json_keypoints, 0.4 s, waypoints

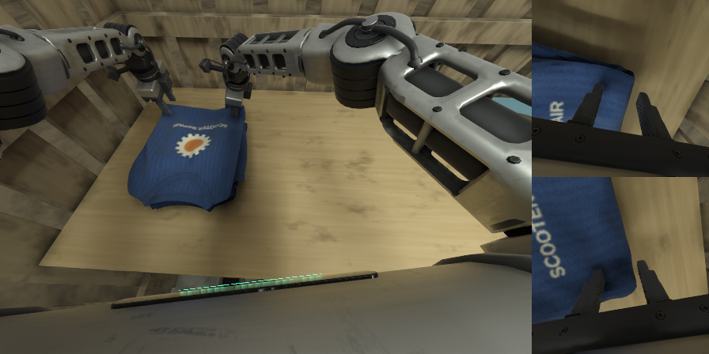R 639 45 885, 38 16 -91, 92 -18 35, 46. L 673 265 886, 26 1 -97, 96 -15 25, 46. Base. Head -6 57. Camera 109 -7 1260, 54 -5 -84, -10 -99 0
{"right": {"points": [593.9, 25.7, 994.1, 608.8, 50.7, 873.1, 669.3, 38.9, 896.0]}, "left": {"points": [642.3, 264.3, 1002.2, 705.0, 260.2, 894.8, 641.5, 270.1, 877.9]}, "base": [0.0, 0.0, 0.000], "head": [-0.100, 1.000]}

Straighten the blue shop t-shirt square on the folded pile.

{"right": {"points": [577.8, 35.8, 1087.0, 569.9, 51.2, 963.8, 633.7, 40.7, 975.9]}, "left": {"points": [620.5, 264.3, 1086.9, 668.7, 259.3, 972.2, 603.6, 269.4, 963.6]}, "base": [-0.1, -0.1, 0.000], "head": [-0.100, 0.998]}
